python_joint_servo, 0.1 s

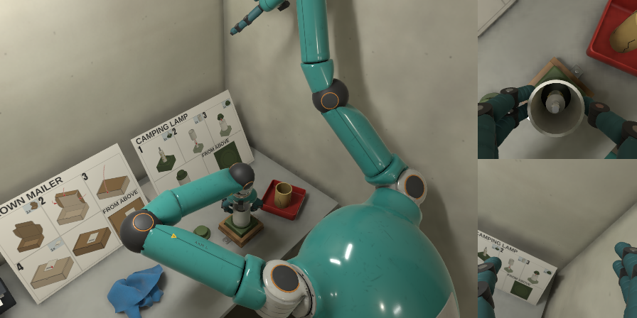R joints 158 16 43 37 -32 -106 55, 635 -134 1421, 79 15 -60, 41 -85 33, 126, tips 0 -75 146, 12 74 147, -12 74 147. L joints 127 66 -81 132 -90 71 -38, 417 56 911, 23 -22 -95, -69 -72 0, 49, tips 0 33 145, 12 -32 146, -12 -34 147. Torso joints 367. Camera -176 568 1864, 56 -47 -69, -64 -77 0
right.servo_j([2.751, 0.282, 0.751, 0.643, -0.560, -1.845, 0.958])
right.gripper.move(0.126)
right.move_thumb(0.000, -0.075, 0.146)
right.move_index(0.012, 0.074, 0.147)
right.move_middle(-0.012, 0.074, 0.147)
left.servo_j([2.212, 1.156, -1.410, 2.311, -1.567, 1.232, -0.655])
left.gripper.move(0.049)
left.move_thumb(0.000, 0.033, 0.145)
left.move_index(0.012, -0.032, 0.146)
left.move_middle(-0.012, -0.034, 0.147)
torso.move(0.367)

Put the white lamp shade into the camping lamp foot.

left.servo_j([2.204, 1.153, -1.415, 2.313, -1.580, 1.228, -0.650])
left.gripper.move(0.035)
left.move_thumb(0.000, 0.018, 0.142)
left.move_index(0.012, -0.021, 0.145)
left.move_middle(-0.012, -0.021, 0.145)
